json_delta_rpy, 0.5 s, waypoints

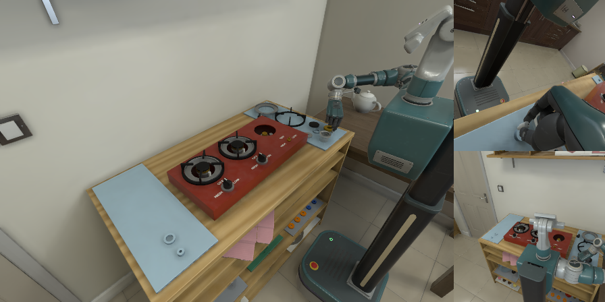R 327 -223 917, -1 1 -100, -56 83 1, 1, tips 15 34 124, 16 56 126, 6 44 68, -10 40 61, -21 40 55. Base. Camera 15 862 1558, 57 -55 -61, -72 -69 -4

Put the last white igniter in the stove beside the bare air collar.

{"arm": {"position": {"x": 53.4, "y": 61.7, "z": 52.0}, "rotation": {"roll": 0.0, "pitch": 0.0, "yaw": -11.4}, "grip": 0.00, "thumb": {"thumb_x": 0.9, "thumb_y": 7.4, "thumb_z": -2.4}, "index": {"index_x": 0.9, "index_y": -7.6, "index_z": -3.5}, "middle": {"middle_x": 0.0, "middle_y": 0.1, "middle_z": -4.2}, "ring": {"ring_x": 0.1, "ring_y": 1.1, "ring_z": -3.7}, "little": {"little_x": -0.5, "little_y": 1.2, "little_z": -3.5}}, "base": {"forward": 0.0, "left": -0.1, "turn_left": 0.0}}
